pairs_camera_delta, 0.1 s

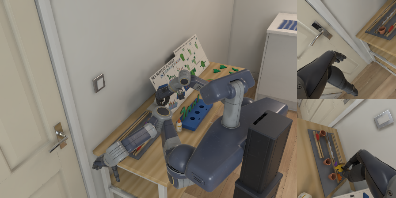R 78 37 1610, 0 63 77, -100 6 -5, 0, tips 15 39 124, 16 54 126, 7 45 63, -10 42 56, -22 42 51. L -174 327 1234, 5 84 55, 69 37 -63, 96, tips 15 12 123, 21 -106 124, 4 -106 125, -13 -107 122, -28 -104 102. Base. Camera 1891, -5 -83 -55

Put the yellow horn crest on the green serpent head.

R: position x=+22 y=-10 z=+13 rotation rx=-0.6 ry=-7.9 rz=-5.2 thumb thumb_x=+2 thumb_y=+15 thumb_z=-5 index index_x=+3 index_y=-17 index_z=-7 middle middle_x=+0 middle_y=-1 middle_z=+0 ring ring_x=+0 ring_y=+0 ring_z=+1 little little_x=+1 little_y=-1 little_z=+1 | L: position x=+0 y=+0 z=+0 | base forward=+0 left=+0 turn_left=+0.0
